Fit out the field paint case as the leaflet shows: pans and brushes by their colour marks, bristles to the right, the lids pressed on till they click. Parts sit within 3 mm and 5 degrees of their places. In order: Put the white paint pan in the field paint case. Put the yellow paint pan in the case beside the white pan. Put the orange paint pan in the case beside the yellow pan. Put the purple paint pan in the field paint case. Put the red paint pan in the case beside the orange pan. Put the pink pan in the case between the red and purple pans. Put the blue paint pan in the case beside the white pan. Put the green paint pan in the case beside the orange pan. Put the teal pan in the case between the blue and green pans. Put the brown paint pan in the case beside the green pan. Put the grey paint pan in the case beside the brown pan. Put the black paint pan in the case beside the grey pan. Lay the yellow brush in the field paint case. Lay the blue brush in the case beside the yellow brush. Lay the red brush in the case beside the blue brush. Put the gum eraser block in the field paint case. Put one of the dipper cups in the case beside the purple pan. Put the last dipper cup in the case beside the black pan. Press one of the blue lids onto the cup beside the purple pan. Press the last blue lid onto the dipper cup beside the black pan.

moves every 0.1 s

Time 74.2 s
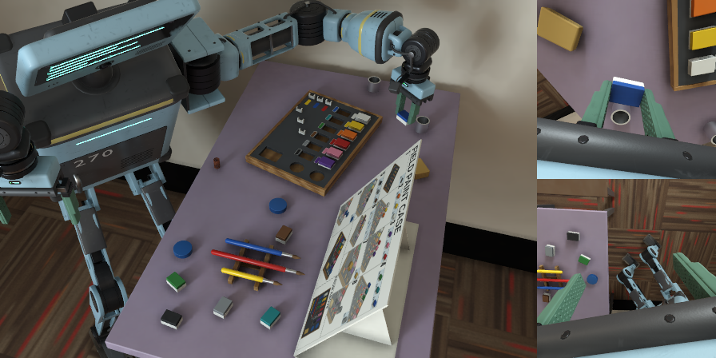C546 R397689406500600499400500500110e327663396 L584745542500600500445500583037e518698584

B495469530
B495467532
B495466534
B496467533
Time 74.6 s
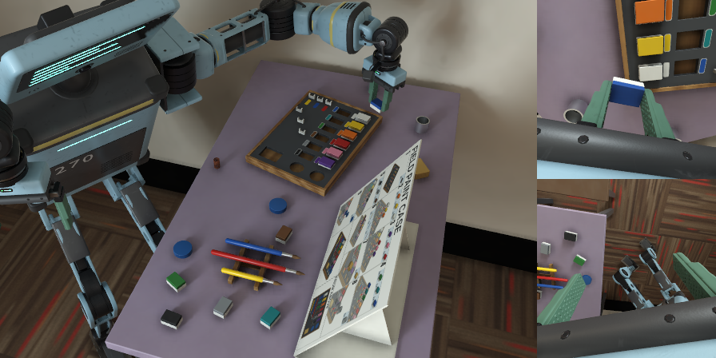C546 R395689402500600499400500492110e325663385 L570745554500600500438500579037e498698590

B496469531
B496472528
B497477523
B497483517
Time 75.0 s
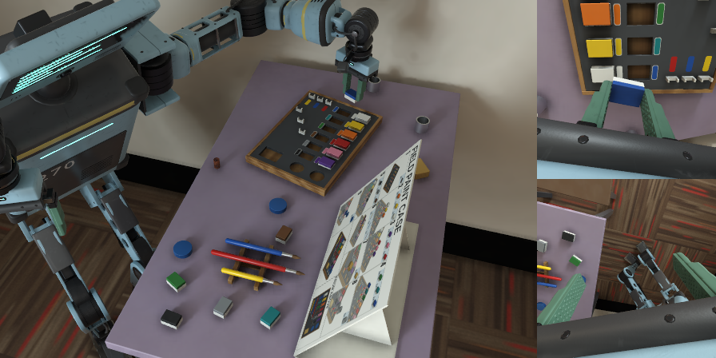C546 R393689397500600500402500482110e326663375 L552744566500600500431500572037e480698594

B498489511
hold
hold
hold
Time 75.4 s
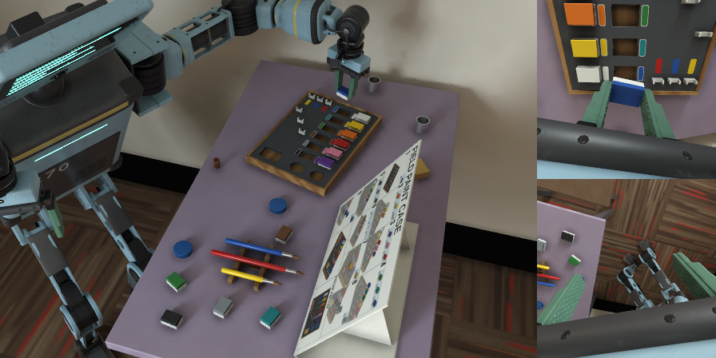C546 R393689396500600500402500480110e326663372 L548745568500600500429500571037e476698595

hold
hold
hold
hold
